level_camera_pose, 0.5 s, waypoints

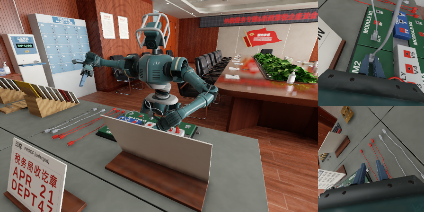R -505 246 965, -19 77 -61, -62 39 68, 30. L -73 463 689, -66 68 33, 46 1 89, 13. Base. Camera 512, 0 38 92, 100 1 0
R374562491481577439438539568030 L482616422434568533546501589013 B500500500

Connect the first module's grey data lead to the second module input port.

R383562496486584448435531569033 L482616422436569533546500589030
